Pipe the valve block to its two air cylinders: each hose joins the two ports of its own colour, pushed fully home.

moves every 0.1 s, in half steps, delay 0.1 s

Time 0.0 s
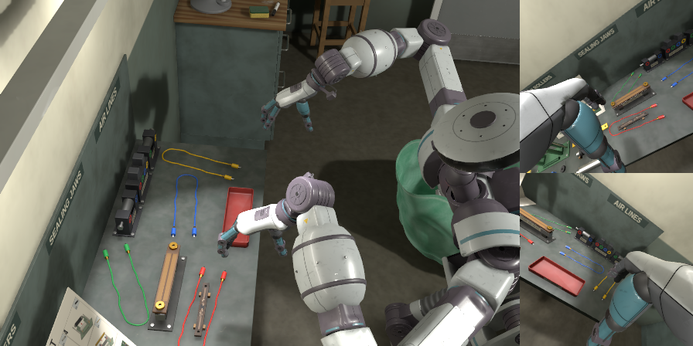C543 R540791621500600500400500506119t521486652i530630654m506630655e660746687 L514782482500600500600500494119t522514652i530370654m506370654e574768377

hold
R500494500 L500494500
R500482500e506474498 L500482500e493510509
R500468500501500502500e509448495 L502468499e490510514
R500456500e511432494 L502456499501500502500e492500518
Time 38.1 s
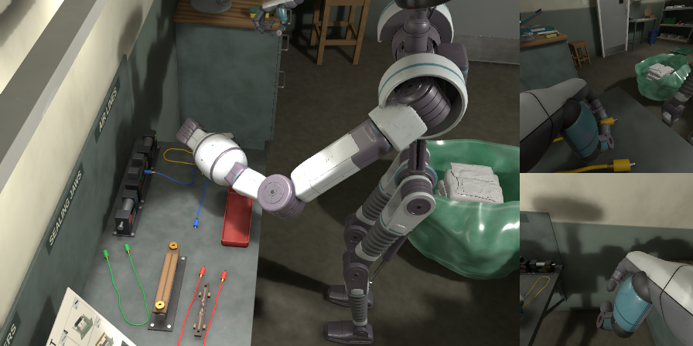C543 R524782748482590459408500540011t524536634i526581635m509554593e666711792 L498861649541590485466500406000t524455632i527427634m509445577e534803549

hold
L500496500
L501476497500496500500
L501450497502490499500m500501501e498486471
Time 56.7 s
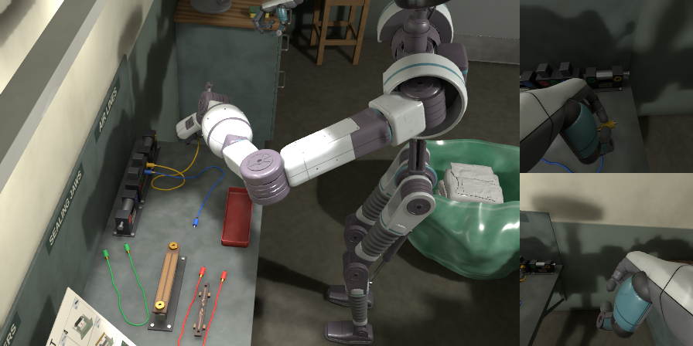C543 R524782748482590460408500540011t524536634i526581635m509554593e666711792 L462837653519587546590467526001t524459635i528431635m509444578e518763530

L471512519500442494500e485522559
L471510521500442494500e486522560
L471510519502444493500t506468478i506526482e488522562
L471510521502444495500e491520563
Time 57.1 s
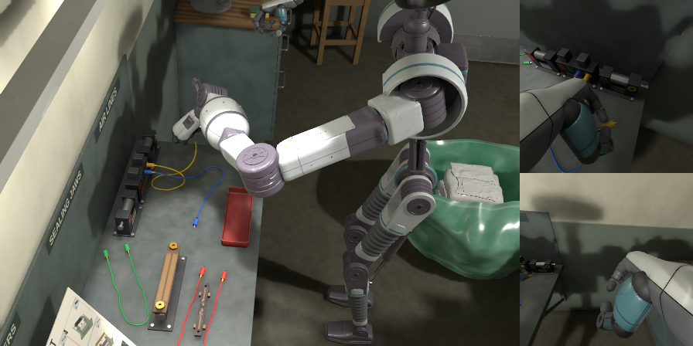C543 R524782748483590460408500540011t524536634i526581635m509554593e666711792 L456838657505586551573462557001t524459635i528431635m509444578e516766539

L471512521502444495500e492520567
L471514521504444494500e493522569
L470514522504444494500e495520570
L469518520505448496500e497520569
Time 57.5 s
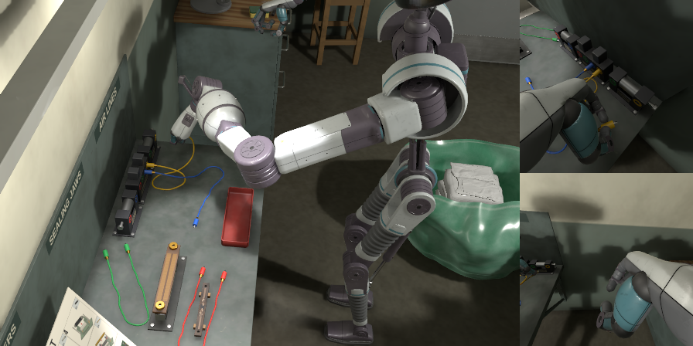C543 R524782748483590460408500540011t524536634i526581635m509554593e666711792 L448841662485584552538456582001t524459635i527431636m509444578e515772556

L466522517505452496500e500520566
L465532510505460496500e501520557
L467532508504470499500
L472530504503478501500
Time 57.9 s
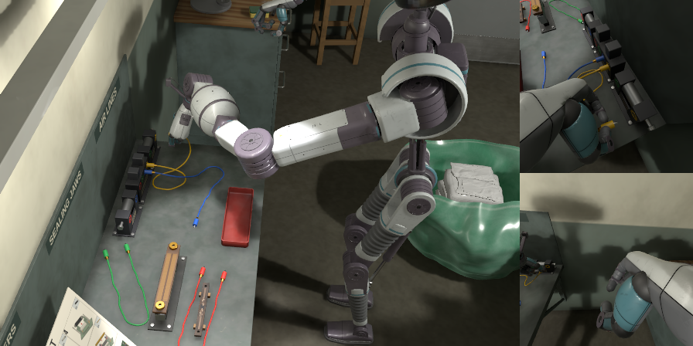C543 R524782748483590460408500540011t524536634i526581635m509554593e666711792 L441845665473583549510452587001t524459635i527431636m509444578e515775566

L477524502503484501500
L487514500503490501500t506471480i505523484
Lt505474484i504520488m500499498
L499500498500500500500t505478486i504516490m500499497
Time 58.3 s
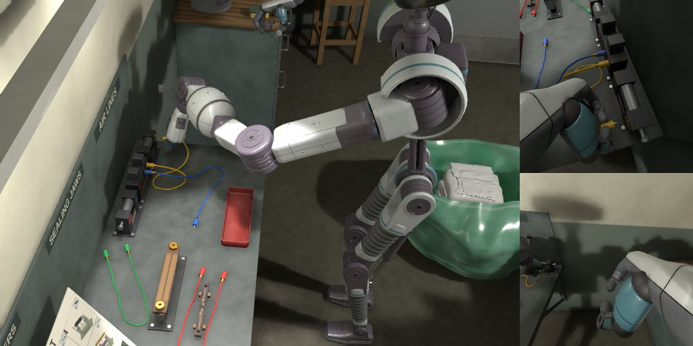C543 R524782748483590460408500540011t524536634i526581635m509554593e666711792 L436850666467582546499450587001t524459635i527431636m509444578e516777572

Lt504482489i502513493
L500500500t504483490i503513493m500501500
hold
Lm500501502
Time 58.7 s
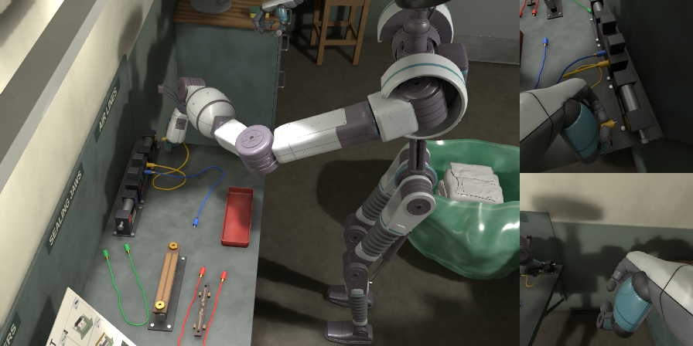C543 R524782748482590459408500540011t524536634i526581635m509554593e666711792 L436850665467582546499450587001t524459634i527430637m509443576e516777572

hold
L499498503t503485492i500515490m500500502
hold
L500500500
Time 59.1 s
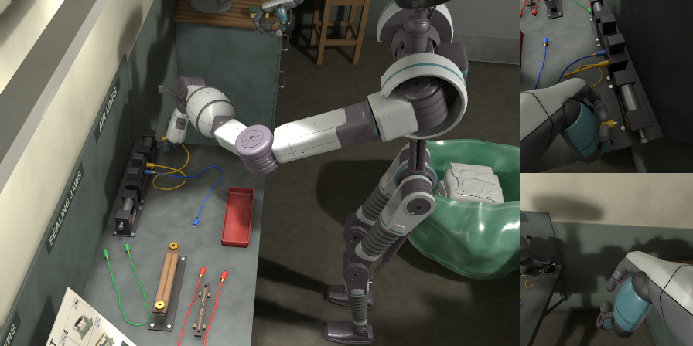C543 R524782748482590459408500540011t524536634i526581635m509554593e666711792 L435850666467582547499450587001t524457633i527429638m509444578e516777572

hold
hold
hold
L491500503499502504500
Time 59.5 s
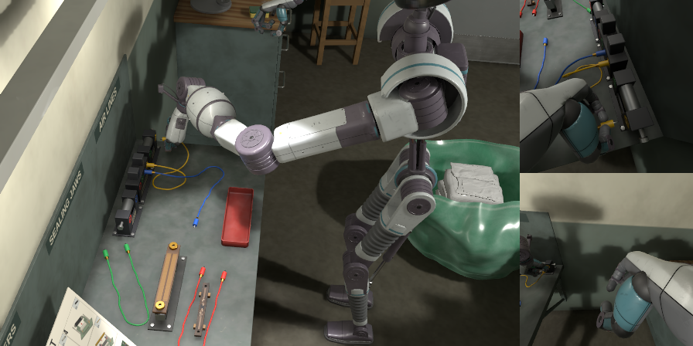C543 R524782748482590459408500540011t524536634i526581635m509554593e666711792 L436850666467582546499450587001t524457633i527429638m509444578e516777572

L481502505501504508500t503486493
L481502505501504508500
L484502502
L485500501501502502500
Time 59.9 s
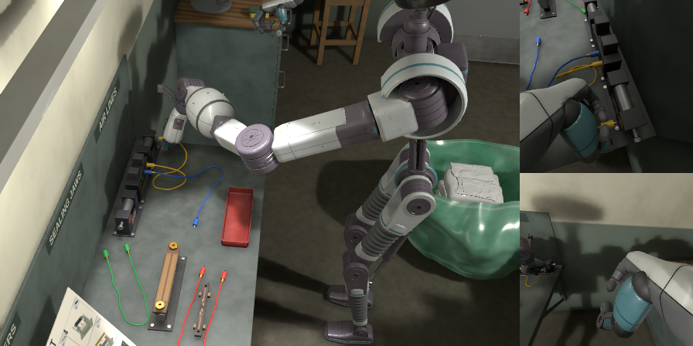C543 R524782748482590459408500540011t524536634i526581635m509554593e666711792 L432850667464580547503450587001t525457633i527429638m509444578e516777573

L488500502
hold
Lt503483491i504518488
Lt504480490i505520486
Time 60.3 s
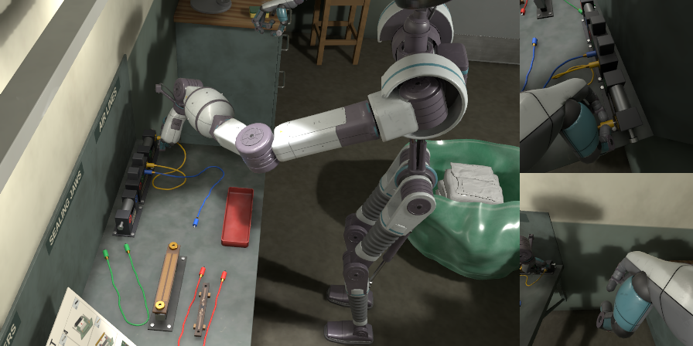C543 R524782748482590459408500540011t524536634i526581635m509554593e666711792 L431850667464580548504450587000t525457633i527430637m509444578e516777574

Lt504477488i505523484
L496500499t505474484i507526480
L492498501t505471482i507529477
L489498504
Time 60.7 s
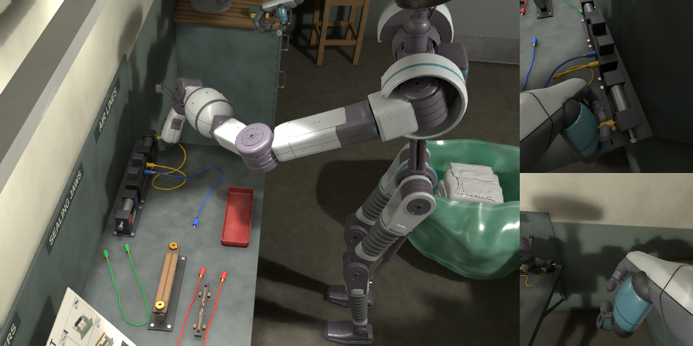C543 R524782748482590459408500540011t524536634i526581635m509554593e666711792 L430850667464580548504450587000t525457633i527429637m509444578e516777574

L487498505
L483496506
L481496505
L481494507
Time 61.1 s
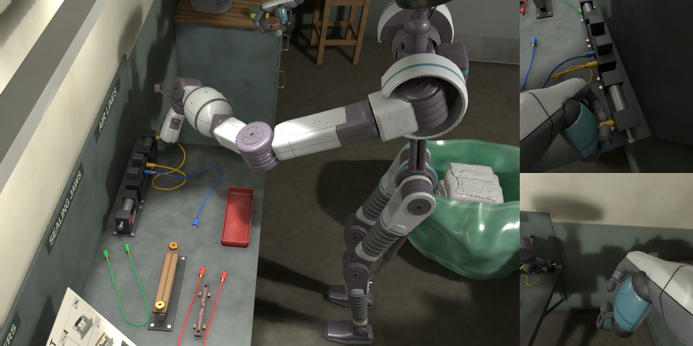C543 R524781748482590460408500540011t524536634i526581635m509554593e666711792 L429850667464580548504450587000t524456633i527429637m509444578e516777576

L479494506e495484517
L482496509e495486517
hold
Lt505473482i507529478
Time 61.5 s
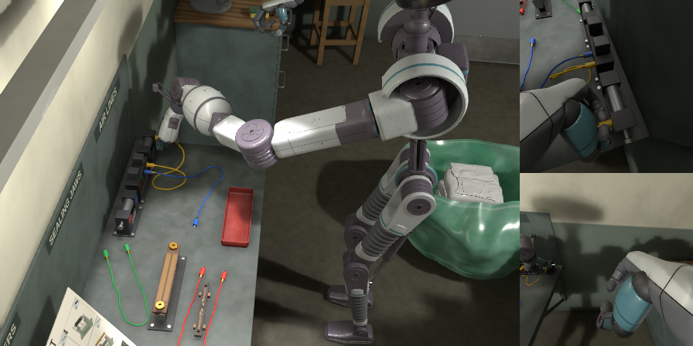C543 R524781748482590460408500540011t524536634i526581635m509554593e666711792 L428850667464580548504450587000t523456633i527429637m509444578e515776577

hold
hold
L489496504t504479487i505524484
L492498503t502493497i502509496
L494498502t500501500i500501500
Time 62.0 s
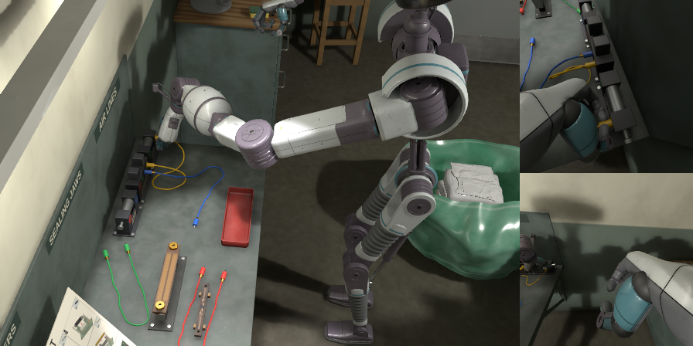C543 R524781748482590460408500540011t524536634i526581635m509554593e666711792 L428850667464580548504450587000t523455633i527428637m509444578e516776576

L497498503i500499500
Lt500501500
L501504504t500502500i500499499
Lt500504500i499497500
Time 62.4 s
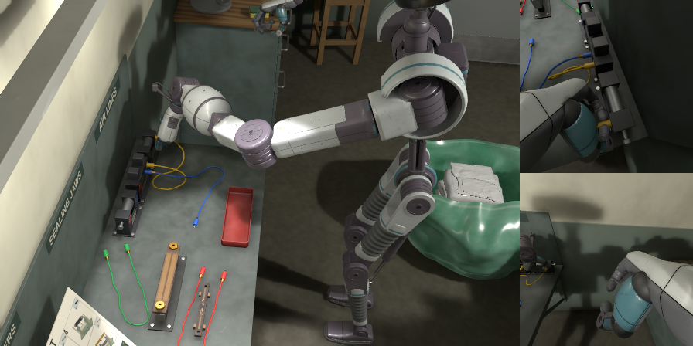C543 R524782748483590459408500540011t524536634i526581635m509554593e666711792 L427850668464580548504450587001t523457633i527427637m509444578e515776576

Lt501506500i499493499m500501504
Lt501508500i499490498m500502509
L500498500t501505500i500494498m500502509
Li500499499m500500508
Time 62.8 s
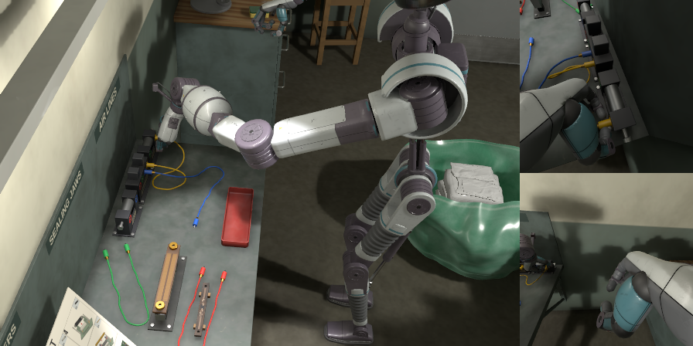C543 R524782748483590459408500540011t524536634i526581635m509554593e666711792 L428850668464580548504450587012t524464633i526418635m509446586e516776577

L503496497m500500506
L514486493
L526476484
L532468476t500499500
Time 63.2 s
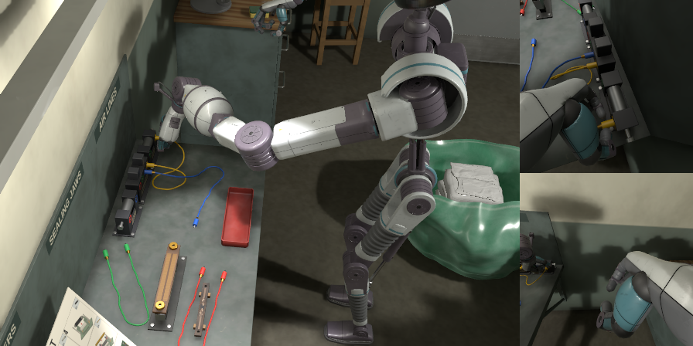C543 R524782749483590459408500540011t524536634i526581635m509554593e666711792 L431848666464580548504450587012t524465633i526419635m509446592e515776572

L533468469498502501500
L523470445496510499500e498484429
L511474419492518501500e499476409
L504476399490522502500e506474398
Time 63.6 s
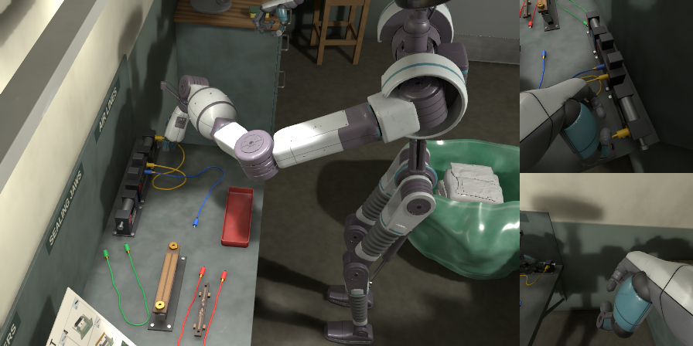C543 R524782749482590459408500540011t524536634i526581635m509554593e666711792 L436842657465581548509452587011t524464633i526419635m509446592e515775562

L502476393490524502500e513474395
L499474392491526503500e518470396
L502478393489526504500e521470399
L502482393489524504500e524472402
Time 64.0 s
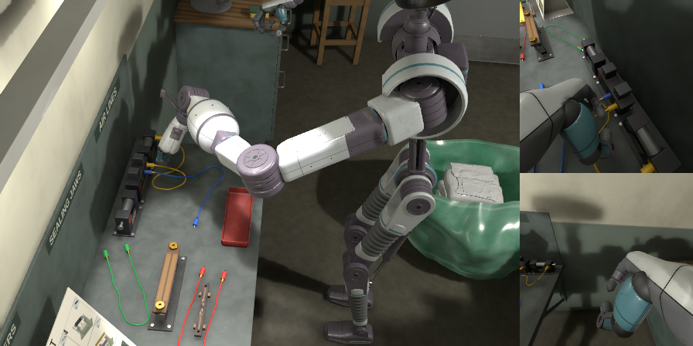C543 R524782748482590459408500540011t524536634i526581635m509554593e666711792 L436837634472584547526460588011t524464633i526419635m509446592e517769540

L497484393491524503500e529472404
L493484392491524505500e534472407
L491486393489524506500e538472412
L493496392489524506500e540476417
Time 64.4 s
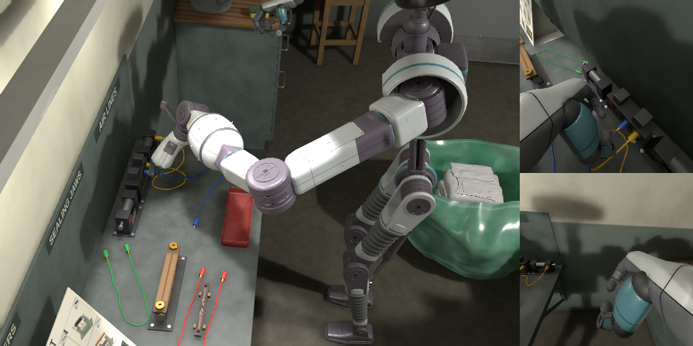C543 R524782748482590459408500540011t524536634i526581635m509554593e666711792 L435834608477587545545469584011t524464633i526419635m509446592e525761515

L488496391491524505500e544476422
L482500392492524507500e546478426
L481504394493526509500e546482432
L481514394492524507500e546488439
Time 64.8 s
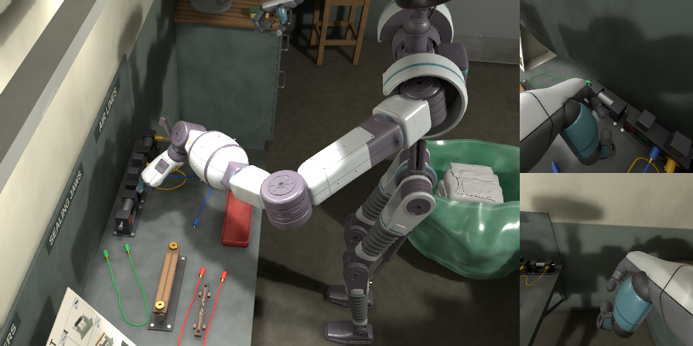C543 R524782748483590459408500540011t524536634i526581635m509554593e666711792 L432835585481588543562477575011t524464633i526419635m509446592e535757499

L475512394493524509500e544486446
L473516395493524509500e542488453
L475520396493524511500e538492459
L473520397493522511500e536492464
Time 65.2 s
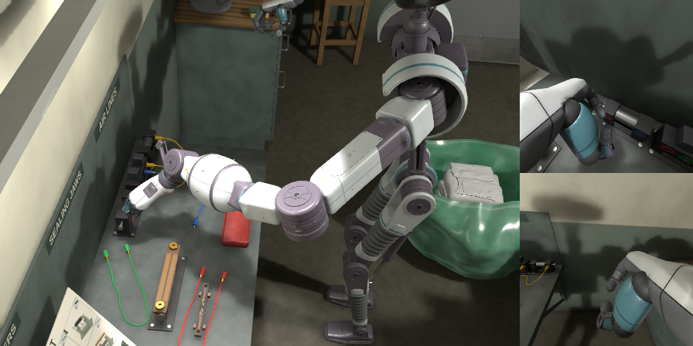C543 R524782748482590459408500540011t524536634i526581635m509554593e666711792 L426838563483590541576485564011t524464633i526419635m509446592e543754488

L473524397495522510500e532496469
L474528403495524510500e526498478
L475536413495524510500e518504485
L479548442496522512500e508514497
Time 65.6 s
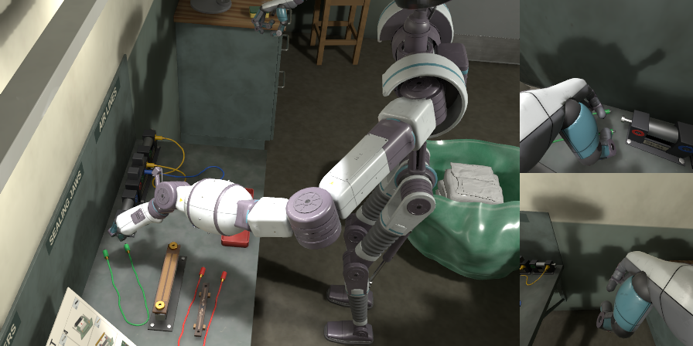C543 R524782748482590459408500540011t524536634i526581635m509554593e666711792 L421843545484590540586492551011t524464633i526419635m509446592e548754484

L489562474497520510500e499524509
L491554499499516509500e494524513
L495542504498510507500e494520513
L499526504
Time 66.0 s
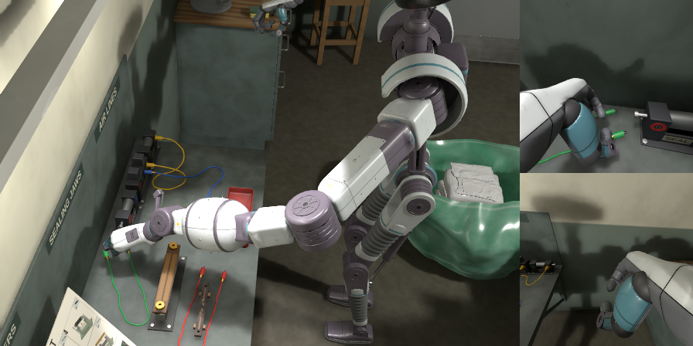C543 R524782748483590459408500540011t524536634i526581635m509554593e666711792 L418855539484590541592499538011t524464633i526419635m509446592e547758485

hold
L502502499500500500500
hold
hold
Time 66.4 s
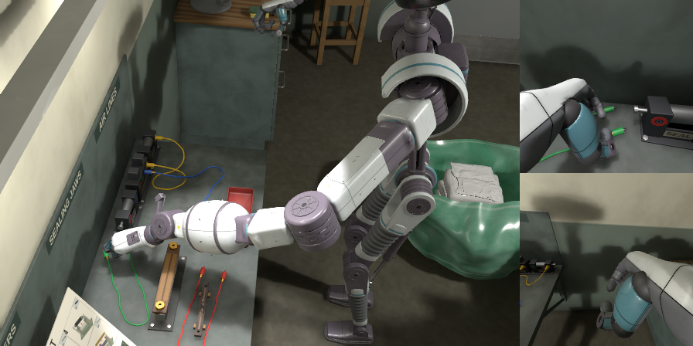C543 R524782748482590459408500540011t524536634i526581635m509554593e666711792 L418856539483590541593500538011t524464633i526419635m509446592e547759486

L497512514
L494526524500498500500
L494534525
L493530517500498500500
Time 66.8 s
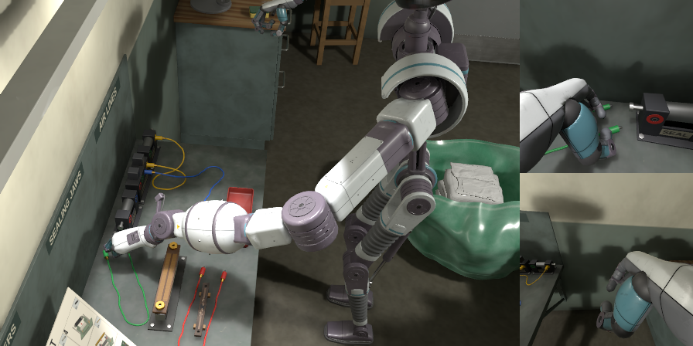C543 R524782748483590459408500540011t524536634i526581635m509554593e666711792 L417860543483590541592500539011t524464633i526419635m509446592e546762489

L497526510
L499522503
L500520500
L500516500
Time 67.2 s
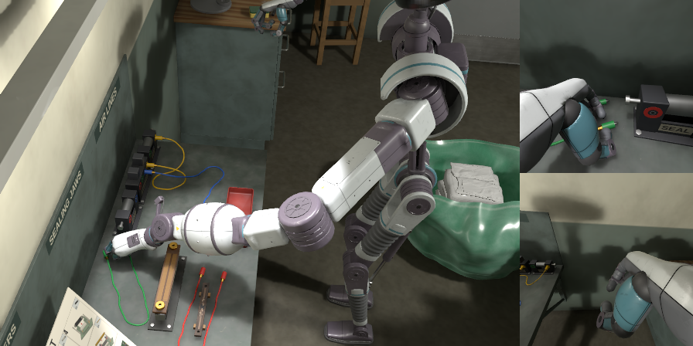C543 R524782748482590460408500540011t524536634i526581635m509554593e666711792 L417865544483590541592500539011t524464633i526419635m509446592e545765491

hold
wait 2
L500502500
Lt500498500i500503500
L500500500t500497500i501505500
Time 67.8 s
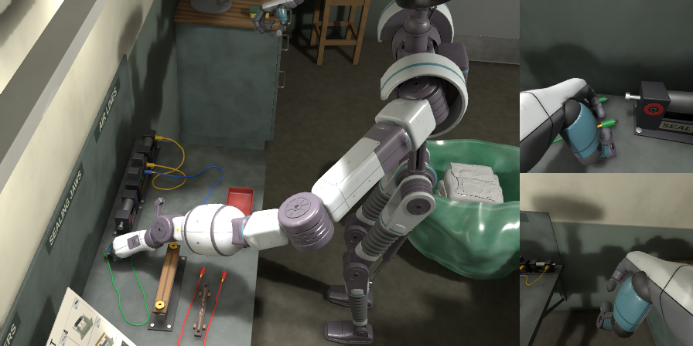C543 R524782748482590459408500540011t524536634i526581635m509554593e666711792 L417866545483590541592500539010t524463633i526420635m509446592e545766491

hold
Lt500497500i501505500
Li500504500
Lt499498500i500504500
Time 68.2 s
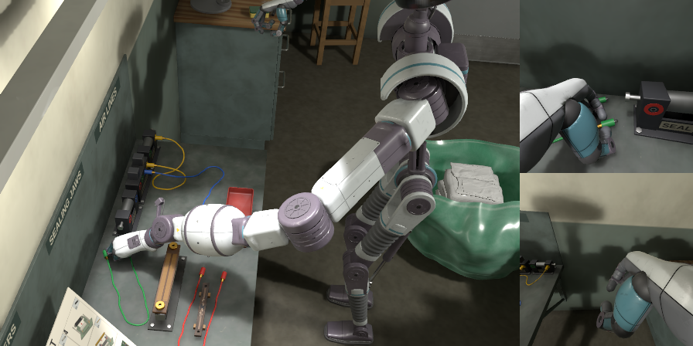C543 R524782748482590459408500540011t524536634i526581635m509554593e666711792 L417866544483590541592500539004t525460633i527426635m509446592e545766491

L500490500t499497500i500504500
L502474499t500501500i500500501
L509454497500498500500t502491496i502509495m500500499e511472477
L522438496t503480489i504519488m500500496e521464465
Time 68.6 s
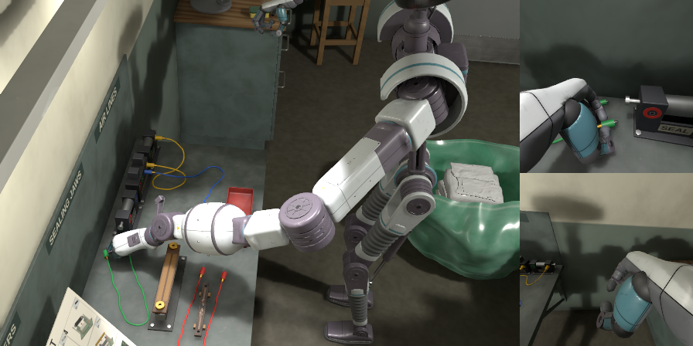C543 R524782748482590459408500540011t524536634i526581635m509554593e666711792 L417862544483590541592500539002t524460633i527428636m509446592e545765490

L536426493498498501500t504472484i506525482e535462455
L542416491500496500500t504474485i505523484m500500496e542458451
L544412493500496500500t504472484i506525483m500500496e542456453
L548414498499496498500m500500496e542458457
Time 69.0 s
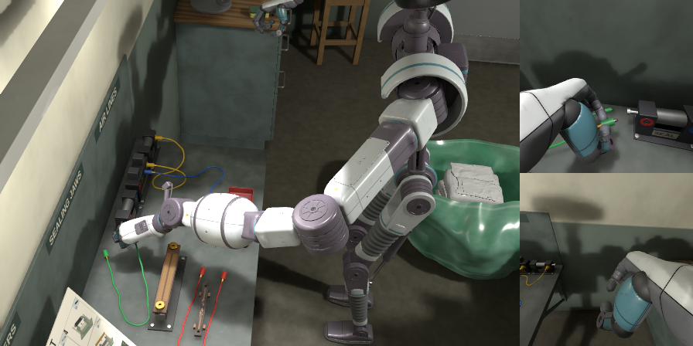C543 R524782748482590459408500540011t524536634i526581635m509554593e666711792 L424846542481590539591501542000t525457632i527430634m509446588e552757481

L549412512497496499500m500500496e540460462
L554418527497494499500i506526482m500500496e532466471
L557430547497494497500
L556438567495494498500m500500497
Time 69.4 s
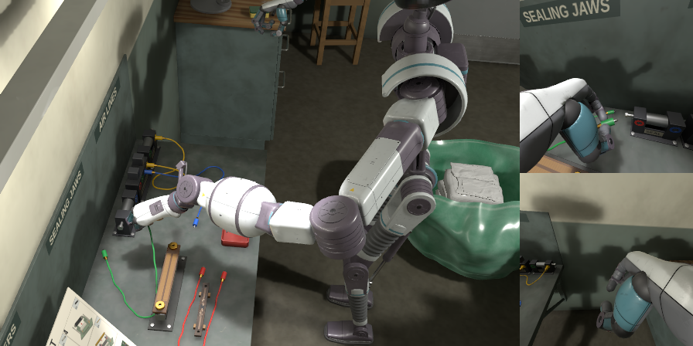C543 R524781748482590459408500540011t524536634i526581635m509554593e666711792 L437826547479591536588502547000t525456633i527429635m509446582e562747472

L555452582492492496500
L554460591492492496500m500499498
L553464594492492495500e464500524
L552464592494492494500e457496528
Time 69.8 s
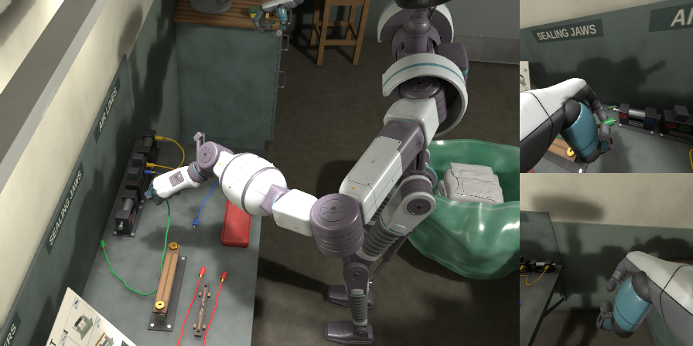C543 R524782748483590459408500540011t524536634i526581635m509554593e666711792 L449817564478593530585503552000t525456633i527429635m509445579e558747474

L553464594494494494500e451500535
L555464593492494495500e447504541
L555464593492492495500e441504549
L553462594492492495500e436504557
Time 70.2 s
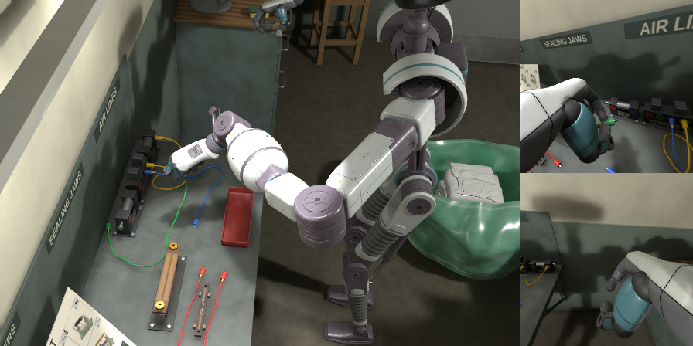C543 R524782748483590460408500540011t524536634i526581635m509554593e666711792 L461809583479595524582504557000t525456633i527429635m509445579e548748482

L554466595492492495500e432504565
L556468595492492495500e428504573
L554464595492492495500e427500582
L554466595492492495500e426502590
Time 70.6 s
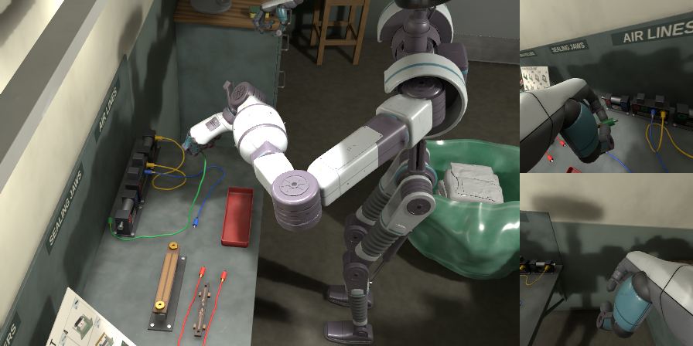C543 R524782748483590460408500540011t524536634i526581635m509554593e666711792 L472802599479596518579505561000t525456633i527429635m509445579e537748493

L547470600494488494500e424500606
L540484605494484496500e417478624
L518506604493476498500e417454636
L488534596494470502500e426448642
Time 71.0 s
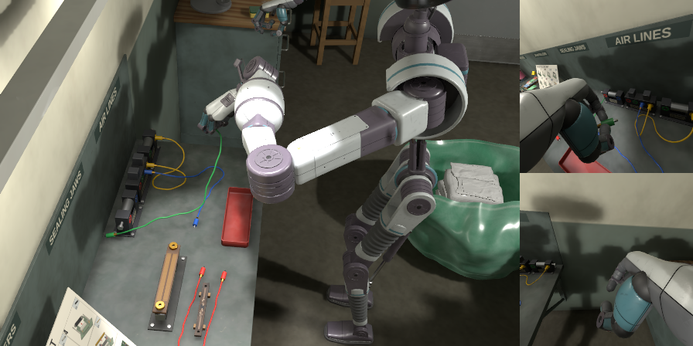C543 R524782748483590460408500540011t524536634i526581635m509554593e666711792 L481798622479597511571507571000t525456633i527429635m509445579e518744521

L461558576496466506500e443460631
L444574550499466509500e463498605
L432576531500466511500e481532583
L430580519500468511500e490552574
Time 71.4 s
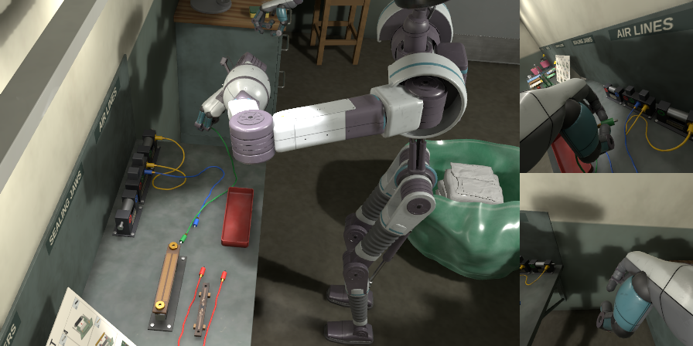C543 R524782749483590459408500540011t524536634i526581635m509554593e666711792 L472810634473596504553511584000t525456633i527429635m509445579e510740541

L430580519500470511500e494556572
L431582521498470513500e497558575
R501502502500498500500 L432582523498470513500e500556583
L431580521496470512500e505556590
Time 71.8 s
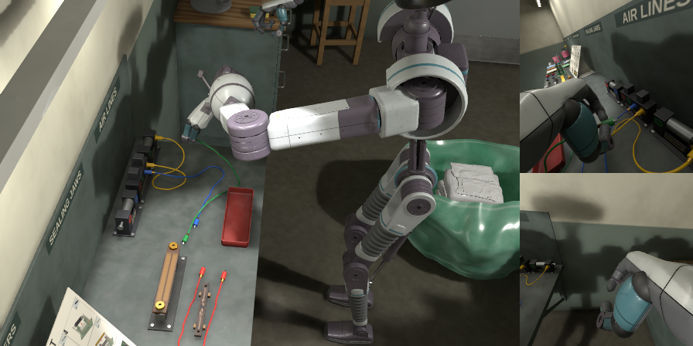C543 R524782748483590460408500539011t524536634i526581635m509554593e666711792 L455829638464593495527516595000t525456633i527429635m509445579e509754562

R500500500500500500500 L432576518495470510500e510556592
L440570515497474510500e517560588
L446560511498480507500
L455550506497486503500
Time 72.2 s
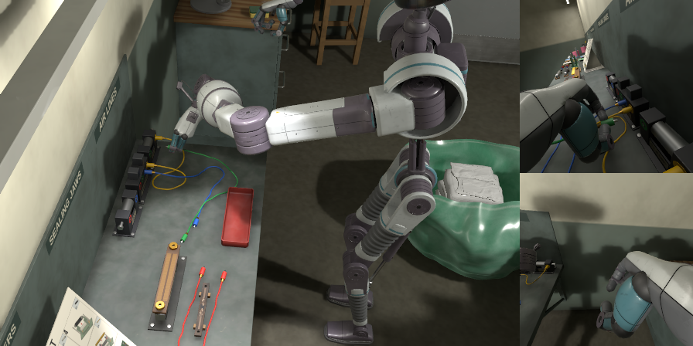C543 R524782748483590460408500539011t524536634i526581635m509554593e666711792 L442843641461591485509520598000t525456633i527429635m509445579e511763577

L465540504498490501500
L472530504501492502500
L481522500501494502500
R500500500 L491512499
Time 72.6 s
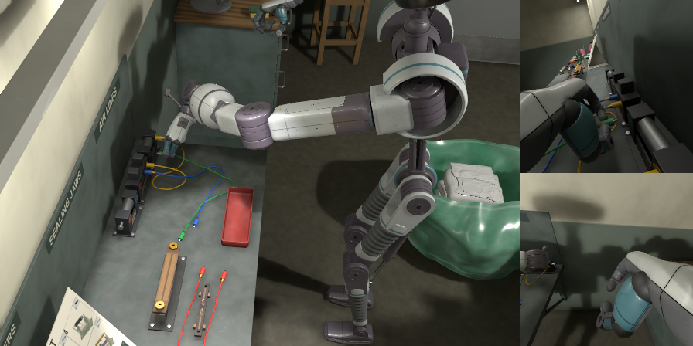C543 R524782748483590460408500539011t524536634i526581635m509554593e666711792 L435850642462590481500521598000t525456633i527429635m509445579e514769590

hold
hold
hold
hold
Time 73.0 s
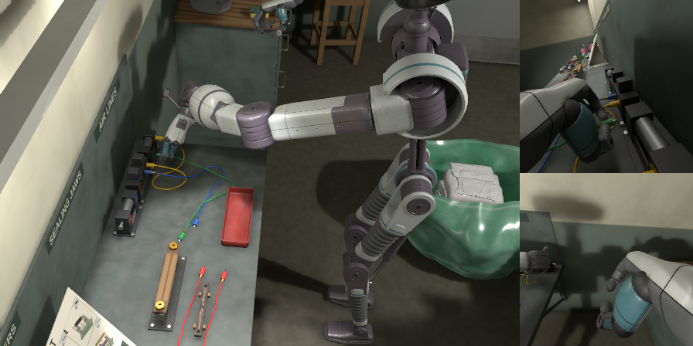C543 R524782748483590460408500539011t524536634i526581635m509554593e666711792 L435851642462590481500521598000t525456633i527429635m509445579e515770592

L492500503499502498500
L483500506501506496500
L481498507500506494500
L483498506501504496500
